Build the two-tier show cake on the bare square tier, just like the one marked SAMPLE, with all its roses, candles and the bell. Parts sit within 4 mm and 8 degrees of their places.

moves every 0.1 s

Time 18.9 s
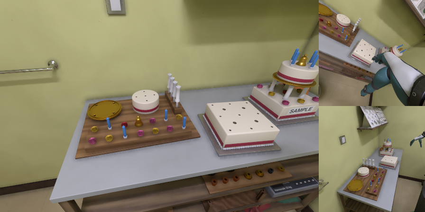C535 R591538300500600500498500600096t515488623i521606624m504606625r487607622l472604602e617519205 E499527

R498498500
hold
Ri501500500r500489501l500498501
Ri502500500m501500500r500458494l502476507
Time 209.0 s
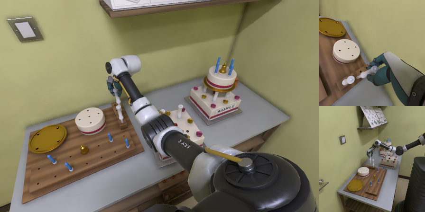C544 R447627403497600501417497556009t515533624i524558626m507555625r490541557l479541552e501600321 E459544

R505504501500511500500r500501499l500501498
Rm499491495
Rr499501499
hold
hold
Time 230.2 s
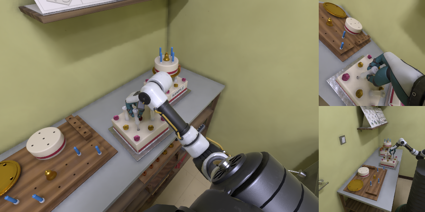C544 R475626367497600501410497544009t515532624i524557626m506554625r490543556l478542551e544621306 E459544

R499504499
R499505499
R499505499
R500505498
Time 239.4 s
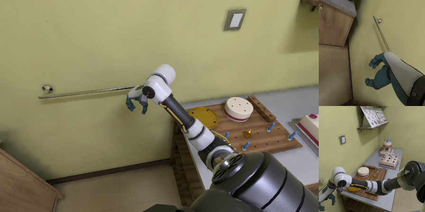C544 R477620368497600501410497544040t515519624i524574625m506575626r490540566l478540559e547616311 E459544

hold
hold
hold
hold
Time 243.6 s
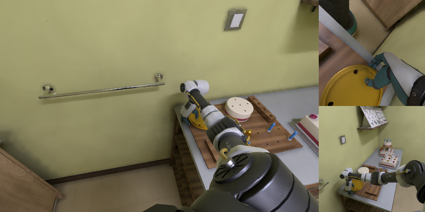C544 R549670396540591513414542472039t515519624i524573625m506574625r490540566l478540559e554603322 E459544

hold
Ri500502501
hold
Ri500503501m500501500
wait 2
R502499499i500504500
R503498499
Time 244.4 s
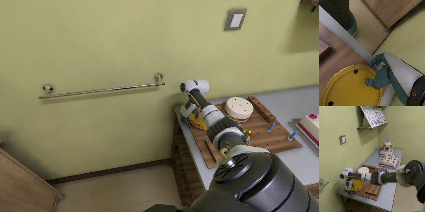C544 R549669396540591513413542472040t515519624i524574625m506575625r490540566l478540559e554603322 E459544

R504498500501500498500
R503498500501500497500
R501498499503500492500m500499500
R499497497504500487500
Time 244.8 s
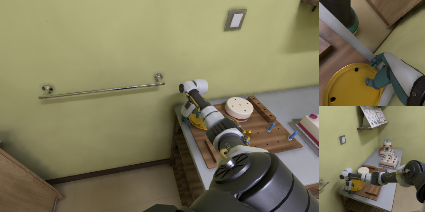C544 R550669396544589514416546473041t515519624i524576625m506575625r490540566l478540559e554604321 E459544

R497497497505500484500m500499500
R497496497505500484500i500500501
R497496498505500484500
R497495498506500483500
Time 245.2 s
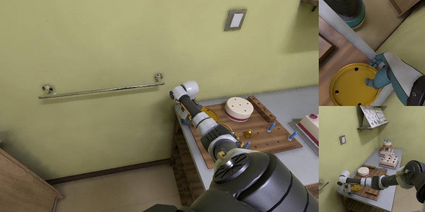C544 R550668396564574520429567477041t515519624i524576626m506575626r490540566l478540559e550609318 E459544

R496495498506500483500i500499500
R496495497506500483500
R496496498505500484500i500499499
R497497498505500486500m500499499
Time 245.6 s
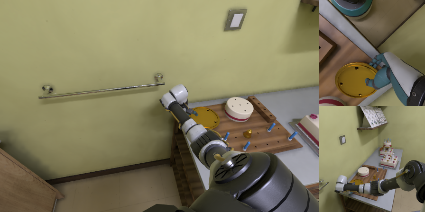C544 R549666396579556525447583483040t515519624i524575626m506574626r490540566l478540559e542614315 E459544

R502498499503500491500
R508498501502500495500
R511498502
R512498502
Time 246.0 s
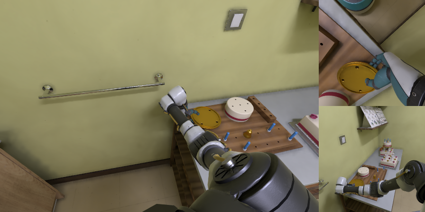C544 R552666397582550526452586485040t515519624i524575625m506574625r490540566l478540559e540614315 E459544

R511498502
R511498502m500501501
R511498503
R511498502500500499500t500503500i500497500m500498501
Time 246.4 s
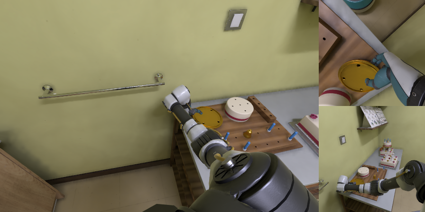C544 R557665398582550526452586485040t515519624i524575625m506574625r490540566l478540559e542613316 E459544

R507498501t501506499m500498499r500500499
R504498500501500498500t501514497i500494499m500494498r500500497l501500498
R500499499501500497500t502521495i499490498m500490497
R498500498501500497500t501520495i499489498m500490498r500500497l501501497
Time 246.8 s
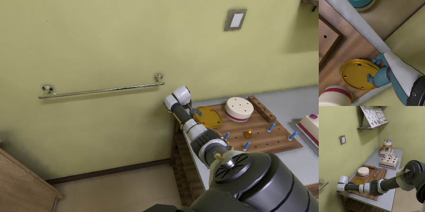C544 R558666398584548526455588485017t516536621i523569624m506566623r490540563l479540557e542613316 E459544

R498500498501500497500t501516495i499488497m500491497r500500497
R498500498501499497500t501509497i499491498m500493498r500500497l501500498
R498500498501499497500t501505498r500500497l500500498
R498500498502500497500t501507498i499494499m499494499l500500498
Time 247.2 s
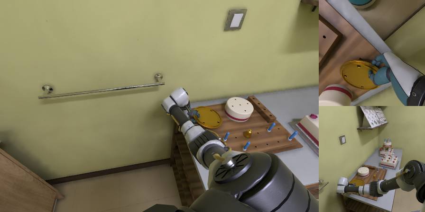C544 R557666398585544527458590486002t517544619i523561623m506561622r490540561l479540555e540614315 E459544

R497500498501500497500t501511496i499491498m499492498r500501497l500500498
R497501497501500497500t501512496m499491498l500501498
R497501498502500496500t501514495i499490498m500491497r500501498l500501498
R498501498502500494500t501515493m500491496r500501498
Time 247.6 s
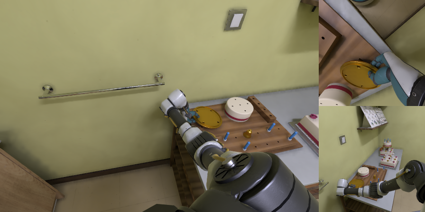C544 R557667398588539528463592488001t516544621i522559624m506559624r490541557l478541552e537615315 E459544

R498501498t502517493i499490497m500490496l500501499
R499501498501500497500t502518492i499489497r500501499
R499499497502500494500r500502499
R498497497503500490500
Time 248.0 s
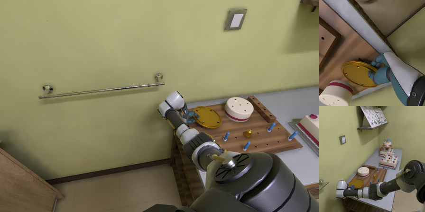C544 R556666398590533529469595490000t517543621i523559625m506558624r490542556l478542551e535615315 E459544

R496493496504500487500
R494488496504500485500
R493482496505500485500
R493479497505500487500t501520490i499490496
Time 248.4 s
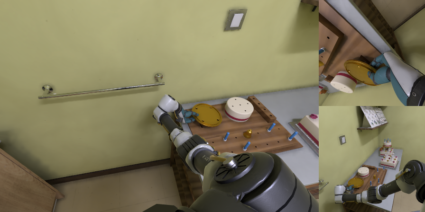C544 R554662397594516530485599495001t517543622i523559625m506558624r490543556l478542551e530617313 E459544

R495480497503500490500
R497483497502500493500
hold
R500495498
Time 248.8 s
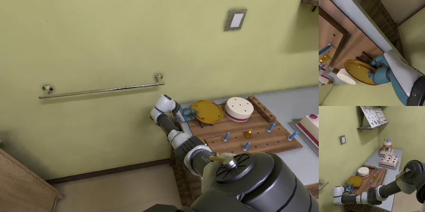C544 R553656397595506531495600498001t517543622i523559625m506558624r490543556l478542551e528617312 E459544

hold
hold
hold
hold
hold
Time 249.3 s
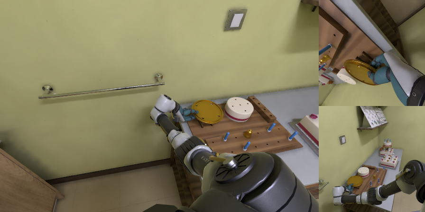C544 R553656397595506531495600498001t517543622i523559625m506558624r490543556l478542551e528617312 E459544

hold
hold
R501497498
hold
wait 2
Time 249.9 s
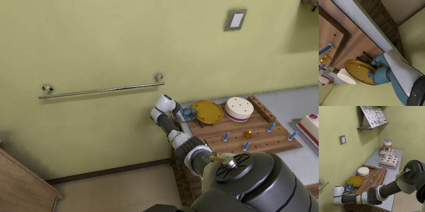C544 R553656397595506531495600498001t517543622i523559625m506558624r490543556l478542551e528617312 E459544

R506484501500500499500
R514471505
R522459509500499498500
R528455510499499498500
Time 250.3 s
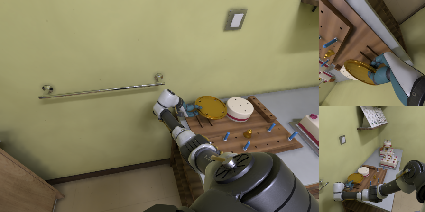C544 R557649398595505531495600497001t517543622i523559625m506558624r490543556l478542551e534616313 E459544

R531453511498499498500
R531453511498499498500
R531453512498499497500t501521489m499492496
R531454512
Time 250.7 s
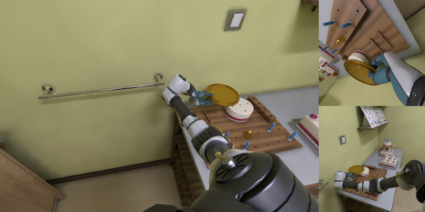C544 R570629404594503533498600494001t517543621i523559625m506558624r490543556l478542551e543610318 E459544

R531459512499500498500
R528466510499499498500
R518479506
R507490501
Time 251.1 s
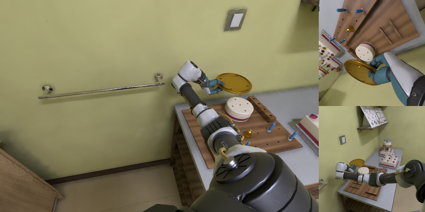C544 R581616409594502533500600493000t517543621i523559625m506558624r490543556l478542551e549603323 E459544

hold
hold
hold
hold
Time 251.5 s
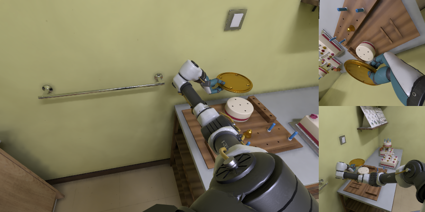C544 R582616409594502534500600493000t517543621i523559625m506558624r490543556l478542551e550603323 E459544

B498499500
B495497499
R501498498 B492494499
B488492498
